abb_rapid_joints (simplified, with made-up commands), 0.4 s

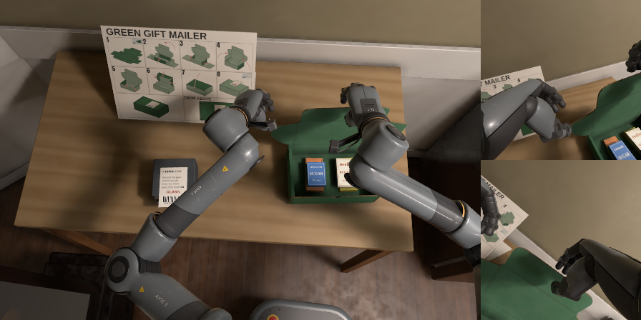R joints 57 26 -47 105 17 -86 59, 637 30 295, 30 4 -95, 94 14 30, 25, tips 17 26 123, 25 67 124, 6 67 124, -13 40 67. L joints 29 62 -19 117 58 -68 61, 614 219 255, 6 -43 -90, -99 -14 0, 34, tips 17 -22 124, 26 -72 125, 6 -72 124, -13 -40 66. Torso joints 662. Base. Camera 145 216 1213, 34 5 -94, 12 -99 -2
T_ROB_R: MoveAbsJ [57.0,26.3,-47.4,105.1,16.7,-85.7,58.8], v10, fine, tool0;
T_ROB_R: g_MoveTo 24.5;
T_ROB_R: Set_thumb [17.1,26.1,123.4];
T_ROB_R: Set_index [25.4,67.2,124.5];
T_ROB_R: Set_middle [5.6,67.1,124.3];
T_ROB_R: Set_ring [-13.1,39.8,66.9];
T_ROB_L: MoveAbsJ [28.9,62.1,-19.2,117.2,57.7,-68.3,61.2], v10, fine, tool0;
T_ROB_L: g_MoveTo 34.1;
T_ROB_L: Set_thumb [16.6,-21.6,123.6];
T_ROB_L: Set_index [25.8,-72.0,124.7];
T_ROB_L: Set_middle [5.6,-72.3,124.3];
T_ROB_L: Set_ring [-13.1,-40.1,66.4];
Set_torso [662.4];
Set_base [0.0,0.0,0.0];

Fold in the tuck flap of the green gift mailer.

T_ROB_R: MoveAbsJ [56.3,26.3,-48.0,104.5,15.9,-84.5,59.1], v30, fine, tool0;
T_ROB_R: g_MoveTo 14.1;
T_ROB_R: Set_thumb [17.1,31.3,123.4];
T_ROB_R: Set_index [25.1,60.3,124.5];
T_ROB_R: Set_middle [5.6,60.7,124.3];
T_ROB_R: Set_ring [-13.1,39.7,66.9];
T_ROB_L: g_MoveTo 34.2;
T_ROB_L: Set_thumb [16.5,-21.6,123.6];
T_ROB_L: Set_index [25.7,-72.2,124.7];
T_ROB_L: Set_middle [5.6,-72.7,124.6];
T_ROB_L: Set_ring [-13.3,-40.1,66.1];
Set_base [-0.1,0.0,0.0];
